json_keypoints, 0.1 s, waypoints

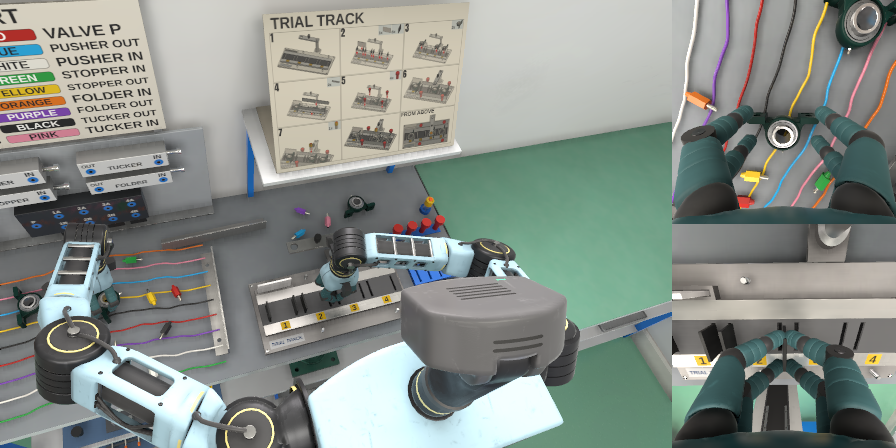R 384 -35 66, 0 0 -100, 0 -100 0, 0, tips 19 -5 130, 19 8 130, -19 7 130, -19 -6 130. L 506 496 55, -8 19 -98, 93 37 0, 64, tips 19 40 131, 19 -40 131, -19 -40 131, -19 40 131. Base. Camera -3 254 1107, 46 -29 -84, -30 -94 15
{"right": {"points": [384.2, -34.3, 186.0, 384.2, -24.6, 66.0, 384.3, -44.6, 66.1], "thumb": [18.7, -5.4, 129.6], "index": [18.6, 7.8, 129.9], "middle": [-18.6, 7.0, 130.5], "ring": [-18.6, -6.3, 130.2]}, "left": {"points": [515.4, 472.7, 172.4, 544.9, 511.4, 55.0, 467.4, 480.1, 55.0], "thumb": [18.6, 40.0, 131.2], "index": [18.6, -39.8, 131.3], "middle": [-18.6, -39.8, 131.3], "ring": [-18.6, 39.8, 130.8]}, "base": [0.0, 0.0, 0.000]}

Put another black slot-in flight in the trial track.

{"right": {"points": [387.2, -27.0, 180.0, 385.9, -18.9, 59.9, 386.3, -38.9, 60.2], "thumb": [18.6, 19.5, 113.8], "index": [18.6, -28.3, 101.7], "middle": [-18.6, -30.1, 100.3], "ring": [-18.6, 30.0, 100.7]}, "left": {"points": [515.4, 471.9, 172.4, 545.4, 510.7, 55.1, 467.3, 480.0, 55.0], "thumb": [18.6, 39.9, 130.8], "index": [18.6, -40.1, 130.9], "middle": [-18.6, -40.1, 130.9], "ring": [-18.6, 40.4, 130.6]}, "base": [-0.1, 0.1, 0.000]}
